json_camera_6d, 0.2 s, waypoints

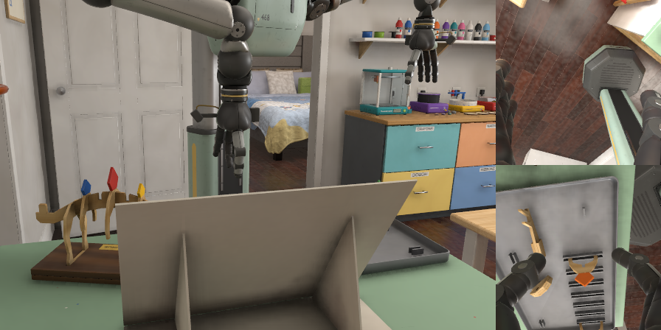R -33 1 1010, -2 97 25, -25 -25 93, 68, tips 0 -44 145, 23 98 133, 0 42 147, -23 102 129. L 536 -273 1381, -1 97 25, -69 17 -70, 126, tips 0 76 145, 23 -74 147, 0 -74 147, -23 -74 147. Base. Camera 439, 1 -97 -25
{"right": {"position": [-0.033, 0.001, 1.010], "rotation": [-0.967, 0.048, -0.249, -0.253, -0.250, 0.935], "gripper": 0.068, "thumb": [0.000, -0.044, 0.145], "index": [0.023, 0.098, 0.133], "middle": [0.000, 0.042, 0.147], "ring": [-0.023, 0.102, 0.129]}, "left": {"position": [0.536, -0.273, 1.381], "rotation": [0.725, 0.181, -0.665, -0.689, 0.170, -0.705], "gripper": 0.126, "thumb": [0.000, 0.076, 0.145], "index": [0.023, -0.074, 0.147], "middle": [0.000, -0.074, 0.147], "ring": [-0.023, -0.074, 0.147]}, "base": [0.000, 0.000, 0.000]}

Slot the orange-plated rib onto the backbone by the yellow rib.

{"right": {"position": [0.016, 0.005, 1.028], "rotation": [-0.960, 0.054, -0.274, -0.278, -0.250, 0.927], "gripper": 0.069, "thumb": [0.000, -0.045, 0.145], "index": [0.023, 0.103, 0.129], "middle": [0.000, 0.043, 0.147], "ring": [-0.023, 0.102, 0.129]}, "left": {"position": [0.536, -0.273, 1.381], "rotation": [0.725, 0.180, -0.665, -0.689, 0.169, -0.705], "gripper": 0.126, "thumb": [0.000, 0.076, 0.145], "index": [0.023, -0.074, 0.147], "middle": [0.000, -0.074, 0.147], "ring": [-0.023, -0.074, 0.147]}, "base": [0.000, 0.000, 0.000]}
